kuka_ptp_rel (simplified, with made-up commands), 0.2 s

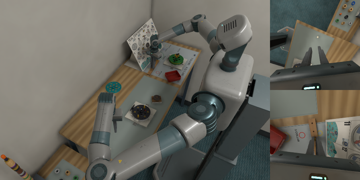R joints 81 58 -108 89 -95 63 -43, 593 -456 26, 0 0 -100, 96 -26 0, 8. L joints 73 60 -77 125 82 -93 4, 485 309 182, 0 0 -100, 87 50 0, 27. Torso joints 834. Base. Camera 85 754 1139, 33 -59 -73, -87 -49 -1

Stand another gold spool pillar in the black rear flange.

R: PTP_REL {A1 0.44, A2 0.23, A3 0.07, A4 0.48, A5 0.05, A6 0.46, A7 -0.07}
R: GRIP(0.5)
L: PTP_REL {A1 -0.06, A2 -0.02, A3 -0.03, A4 -0.03, A5 -0.07, A6 0.05, A7 -0.02}
